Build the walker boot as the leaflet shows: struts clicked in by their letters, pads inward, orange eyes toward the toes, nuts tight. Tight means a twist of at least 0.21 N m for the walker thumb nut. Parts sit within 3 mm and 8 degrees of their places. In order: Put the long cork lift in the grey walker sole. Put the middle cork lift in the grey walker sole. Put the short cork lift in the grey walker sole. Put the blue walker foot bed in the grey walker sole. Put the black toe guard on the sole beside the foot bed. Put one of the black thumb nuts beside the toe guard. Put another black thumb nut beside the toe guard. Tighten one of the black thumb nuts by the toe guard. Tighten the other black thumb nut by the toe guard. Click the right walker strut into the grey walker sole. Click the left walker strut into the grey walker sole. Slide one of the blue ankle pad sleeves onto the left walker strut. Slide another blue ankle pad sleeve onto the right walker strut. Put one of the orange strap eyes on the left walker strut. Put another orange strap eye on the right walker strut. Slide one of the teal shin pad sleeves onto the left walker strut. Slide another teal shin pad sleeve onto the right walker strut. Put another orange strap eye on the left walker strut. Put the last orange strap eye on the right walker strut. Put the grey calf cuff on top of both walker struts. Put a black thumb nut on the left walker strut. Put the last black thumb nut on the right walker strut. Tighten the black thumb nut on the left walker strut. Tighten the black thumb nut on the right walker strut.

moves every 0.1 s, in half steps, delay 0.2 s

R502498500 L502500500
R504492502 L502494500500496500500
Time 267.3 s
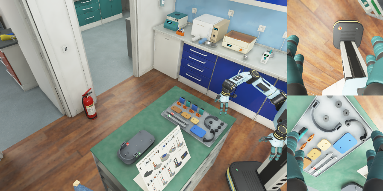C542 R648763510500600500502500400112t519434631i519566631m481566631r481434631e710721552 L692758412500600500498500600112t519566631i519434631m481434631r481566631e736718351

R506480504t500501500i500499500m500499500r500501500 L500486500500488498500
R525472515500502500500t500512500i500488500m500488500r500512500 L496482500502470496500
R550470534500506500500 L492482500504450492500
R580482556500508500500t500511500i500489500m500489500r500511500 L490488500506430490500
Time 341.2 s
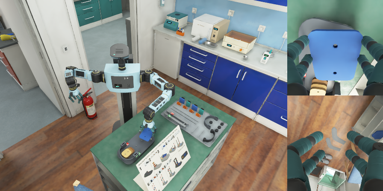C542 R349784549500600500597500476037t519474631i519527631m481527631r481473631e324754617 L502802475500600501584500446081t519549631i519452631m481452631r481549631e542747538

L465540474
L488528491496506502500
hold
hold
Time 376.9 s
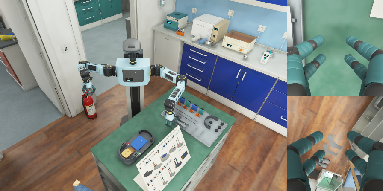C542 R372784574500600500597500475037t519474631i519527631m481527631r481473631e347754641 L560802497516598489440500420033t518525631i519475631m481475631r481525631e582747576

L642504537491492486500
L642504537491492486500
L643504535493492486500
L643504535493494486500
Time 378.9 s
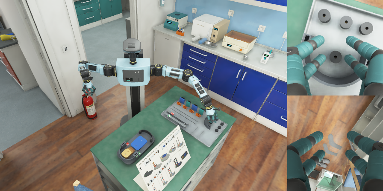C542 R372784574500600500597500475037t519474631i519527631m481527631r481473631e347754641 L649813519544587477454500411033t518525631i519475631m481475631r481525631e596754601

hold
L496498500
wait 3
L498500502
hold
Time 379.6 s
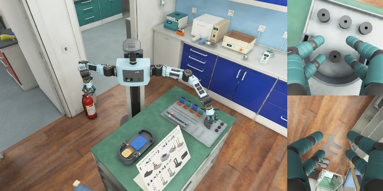C542 R372784574500600500597500475037t519474631i519527631m481527631r481473631e347754641 L649813518544587477454500411033t518525631i519475631m481475631r481525631e596754601

hold
L500504502
L500512502500502500500
L500524500
L500534500500504500500e498500494
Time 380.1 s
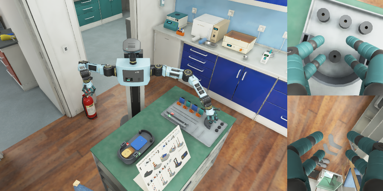C542 R372784574500600500597500475037t519474631i519527631m481527631r481473631e347754641 L649814518544587477454500411033t518525631i519475631m481475631r481525631e596754601

L500534502
L500526502
L498516502
hold
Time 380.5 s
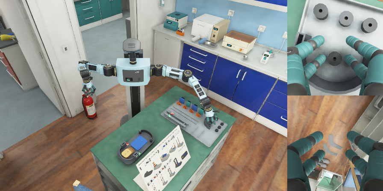C542 R372784574500600500597500475037t519474631i519527631m481527631r481473631e347754641 L649819518544587476452500412033t518525631i519475631m481475631r481525631e596755600

hold
Lt500496500i500505500m500505500r500496500
hold
Li500505500m500505500
Lt500496500i500503500m500504500r500496500
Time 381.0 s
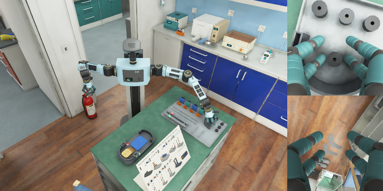C542 R372784574500600500597500475037t519474631i519527631m481527631r481473631e347754641 L649820518544587476452500412032t518524631i519476631m481476631r481525631e596755600

Lt500498500i500504499m500504499
Lt500496499i500508497m500509497r500492498
Lt500493497i500513495m500514495r500487495
hold
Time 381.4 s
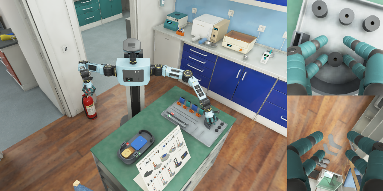C542 R372784574500600500597500475037t519474631i519527631m481527631r481473631e347754641 L649820518544587476452500412022t518519631i519481631m481480631r481521631e596755600

L500496502r500488496
L500488502t500499500i500502500m500512496
L500476502t500501501i500499501m500511497r500490497
L498458502t500502501i500497501m500510497r500491497
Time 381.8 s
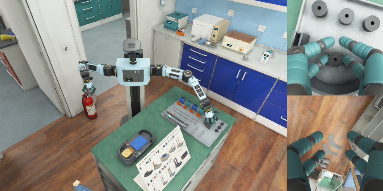C542 R372784574500600500597500475037t519474631i519527631m481527631r481473631e347754641 L649820518544587476452500412004t518513628i519492627m481481631r481520630e596755600

L498444502t500506503i500489504m500500501r500499501
L498442502
L500452504t500504502r500498501
L500470502m500502500
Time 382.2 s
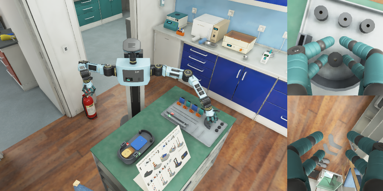C542 R372784574500600500597500475037t519474631i519527631m481527631r481473631e347754641 L649814518544587476452500412012t518516630i519488629m481480631r481520631e596754602

Lr500497500
Lm500503499r500496500
Lm500504499
Lr500496499
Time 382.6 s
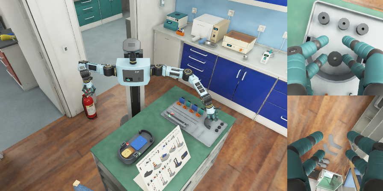C542 R372784574500600500597500475037t519474631i519527631m481527631r481473631e347754641 L649809518544587476452500412020t518519631i519482631m481479632r481520632e596753602

hold
Lm500505498r500496498
L498492502r500496498
L496480502r500495498
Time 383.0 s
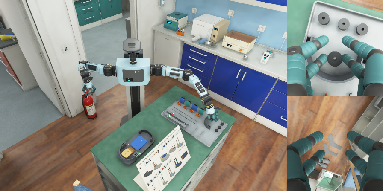C542 R372784574500600500597500475037t519474631i519527631m481527631r481473631e347754641 L649809518544587476452500412021t518519631i519482631m481480632r481520632e596753602

L480466499500508500500m500505498
L456454494500520500500
L424456491500534500500m500506498
L397464485500548500500m500506499r500494498
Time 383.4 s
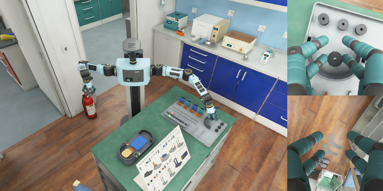C542 R372784574500600500597500475037t519474631i519527631m481527631r481473631e347754641 L648807518543587476452500413021t518519631i519482631m481480631r481520631e597753602

L377476482500556500500
L367484478500562500500
L363490478500564500500m500507498r500494498
L361492478500566502500m500507498
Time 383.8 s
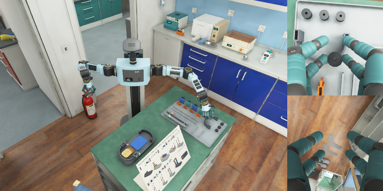C542 R372784574500600500597500475037t519474631i519527631m481527631r481473631e347754641 L631800515536586465430500429021t518519631i519482631m481480631r481519631e598752610

L361492478500566502500
L361492478500564502500m500508498
L361490478500564502500r500493498
L361490476500564502500
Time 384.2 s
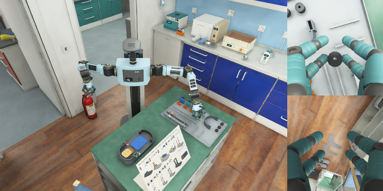C542 R372784574500600500597500475037t519474631i519527631m481527631r481473631e347754641 L611799511524586456411501454021t518519631i519482631m481480631r481519631e598752612

L361490476500566502500
L361492476500566502500m500508498
L361492478500566502500
L361490476500566502500r500492498
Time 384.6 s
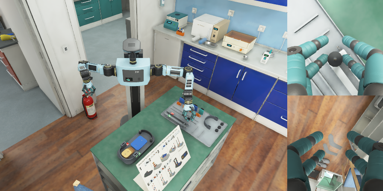C542 R372784574500600500597500475037t519474631i519527631m481527631r481473631e347754641 L586797506504586450400501493021t518519631i519482631m481480631r481520631e598752608

L361490476500566502500m500509497
L361492476500566502500
Re498500500 L361492476500564500500e471474429
L361490476500564500500
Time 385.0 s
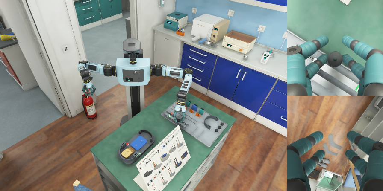C542 R372784574500600500597500475037t519474631i519527631m481527631r481473631e347754641 L563796501486587452404501529021t518519631i519482631m481481631r481520631e595752599

L363488474500564500500r500491497
L363490476500564502500
L363490474500564502500r500490497
L363492474500564502500m500509497
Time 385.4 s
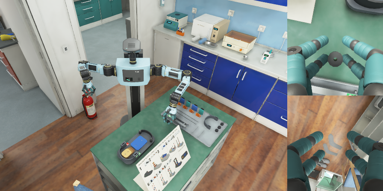C542 R372784574500600500597500475037t519474631i519527631m481527631r481473631e347754641 L543795497472587459418501557021t518519631i519482631m481481631r481520631e591748589

L361490474500564502500e420494410
L361490474500564500500r500490497
L361490474498564500500
L363490474498564500500
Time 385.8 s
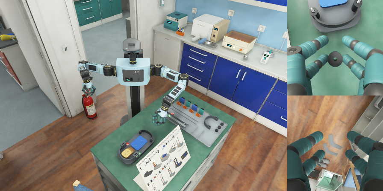C542 R372784574500600500597500475037t519474631i519527631m481527631r481473631e347754641 L520794493459587473444500583021t518519631i519482631m481481631r481520631e581748574

L371502478498558502500r500489497
L387518481500550502500
L417532486498538502500m500510497
L450538492498524500500
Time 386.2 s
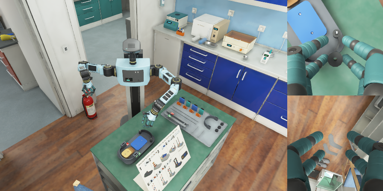C542 R372784574500600500597500475037t519474631i519527631m481527631r481473631e347755641 L497793488452587489477500597021t518519631i519482631m481481631r481520631e563748560

L478532497
Lr500489496
hold
hold
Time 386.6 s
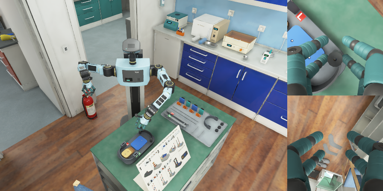C542 R371784574500600500597500475037t519474631i519527631m481527631r481473631e347755641 L486799486451587498495500600021t518519631i519482631m481481631r481519631e550752555

Lr500489496
Lm500511496
Lr500489496
hold
L506498504m500512496
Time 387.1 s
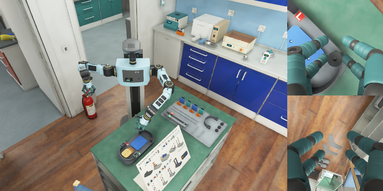C542 R372784574500600500597500475037t519474631i519527631m481527631r481473631e347755641 L486799486451587497495500600021t518519631i519482631m481481631r481519631e550752555

Lr500488496
hold
L504500502
hold
hold
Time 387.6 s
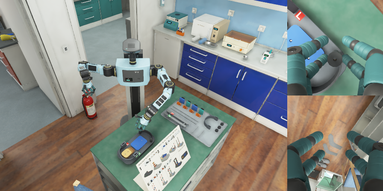C542 R372784574500600500597500475037t519474631i519527631m481527631r481473631e347755641 L486799486451587497495500600021t518519631i519482631m481481631r481519631e551752555

Lm500513496
hold
L500502504500500502500
L498508506
L498514506
L500518504
L502520502
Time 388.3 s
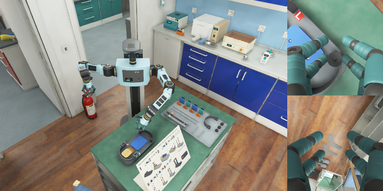C542 R372784574500600500597500475037t519474631i519527631m481527631r481473631e347755641 L486800487450587497495500600021t518519631i519482631m481481631r481519631e551753555

L502518502
L502514502m500514495
hold
Lr500487496
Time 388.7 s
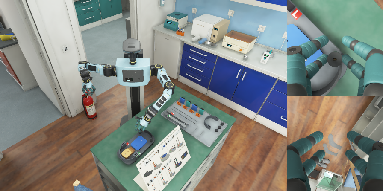C542 R372784574500600500597500475037t519474631i519527631m481527631r481473631e347755641 L486804487450587497495500600021t518519631i519482631m481481631r481519631e551754555

hold
hold
hold
L502504502
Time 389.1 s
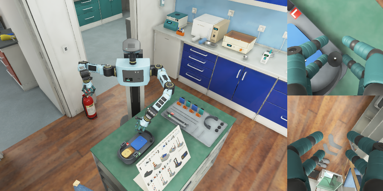C542 R372784574500600500597500475037t519474631i519527631m481527631r481473631e347755641 L486804487450587497495500600021t518519631i519482631m481481631r481519631e551755555

L502508502t500506500i500494500m500508497r500493497
L502508504t500508500i500491500m500504497r500497498
Lm500503497r500498498
Lt500504500m500502498r500499498
Lm500501499r500500499
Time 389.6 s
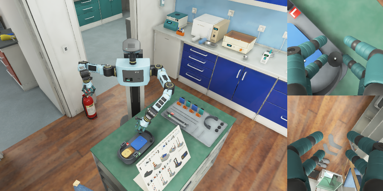C542 R372784574500600500597500475037t519474631i519527631m481527631r481473631e347755641 L486805487450587497495500600029t518523631i519478631m481481631r481520631e551755555

Lm500500499r500502499
Lm500499500r500503500
Lm500498500r500504500
Lm500497500r500505501
Lm500496501
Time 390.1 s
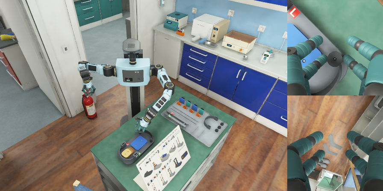C542 R372784574500600500597500475037t519474631i519527631m481527631r481473631e347755641 L486805487450587497495500600038t518527631i519473631m481478630r481523630e551755555

Lm500496501r500503501
hold
Lm500498501
L502492502
L502480502
L502456502
L502430502
